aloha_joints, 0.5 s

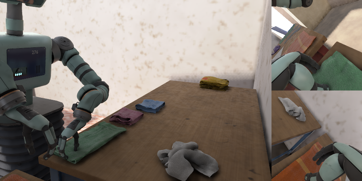R joints 33 43 5 113 84 -118 53, 517 -321 946, 0 0 -100, 99 17 0, 32, tips 13 17 105, 18 62 106, 3 61 105. L joints 58 11 -50 85 87 -83 -4, 420 -121 817, -1 -1 -100, 7 100 -1, 39, tips 13 -14 105, 18 -65 105, 3 -65 105. Torso joints 219. Base. Camera 912 -646 1214, -41 88 -25, 91 42 1
[1.010, 0.197, -0.878, 1.491, 1.516, -1.448, -0.076, 0.48, 0.013, -0.014, 0.105, 0.018, -0.065, 0.105, 0.003, -0.065, 0.105, 0.571, 0.759, 0.089, 1.980, 1.470, -2.053, 0.919, 0.40, 0.013, 0.017, 0.105, 0.018, 0.062, 0.106, 0.003, 0.061, 0.105, 0.219, 0.000, 0.000, 0.000]

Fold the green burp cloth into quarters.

[1.003, 0.195, -0.880, 1.483, 1.510, -1.440, -0.086, 0.49, 0.013, -0.014, 0.105, 0.018, -0.066, 0.106, 0.004, -0.065, 0.105, 0.575, 0.757, 0.085, 1.977, 1.468, -2.053, 0.920, 0.40, 0.013, 0.017, 0.105, 0.018, 0.062, 0.106, 0.003, 0.061, 0.106, 0.219, 0.000, 0.000, 0.000]
